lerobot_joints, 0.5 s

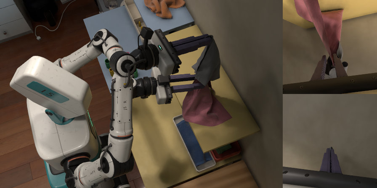R joints 147 17 -83 57 76 -76 39, 577 -122 786, 98 7 -21, 7 -100 0, 2. L joints 119 -2 -77 83 -140 83 75, 579 -127 553, 97 -19 -18, 19 98 -1, 26. Torso joints 303. Base. Camera 267 -600 1515, 9 46 -88, 93 -35 -9
{"right_j1.pos": 146.7, "right_j2.pos": 17.1, "right_j3.pos": -83.4, "right_j4.pos": 56.6, "right_j5.pos": 75.7, "right_j6.pos": -76.5, "right_j7.pos": 38.6, "right_grip.pos": 1, "left_j1.pos": 118.6, "left_j2.pos": -2.1, "left_j3.pos": -77.2, "left_j4.pos": 82.6, "left_j5.pos": -140.1, "left_j6.pos": 83.4, "left_j7.pos": 75.0, "left_grip.pos": 20, "t1.pos": 302.7, "forward.pos": 0.0, "left.pos": 0.0, "turn_left.pos": 0.0}

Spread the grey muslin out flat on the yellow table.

{"right_j1.pos": 146.8, "right_j2.pos": 16.7, "right_j3.pos": -83.4, "right_j4.pos": 55.8, "right_j5.pos": 75.8, "right_j6.pos": -76.5, "right_j7.pos": 38.1, "right_grip.pos": 0, "left_j1.pos": 120.1, "left_j2.pos": 0.6, "left_j3.pos": -76.2, "left_j4.pos": 90.4, "left_j5.pos": -136.7, "left_j6.pos": 87.7, "left_j7.pos": 76.8, "left_grip.pos": 23, "t1.pos": 300.8, "forward.pos": 0.2, "left.pos": 0.0, "turn_left.pos": 0.0}
